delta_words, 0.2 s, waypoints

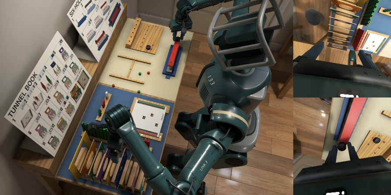R 216 1169 1136, -1 100 -1, -96 -1 -29, 33. L -54 983 426, 1 100 0, 26 0 97, 110. Base. Camera 2067, 3 84 54, 100 -4 0

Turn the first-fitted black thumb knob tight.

R right 0 ccw 27 L right 1 down 1 away 1 tipleft 1 B501500500
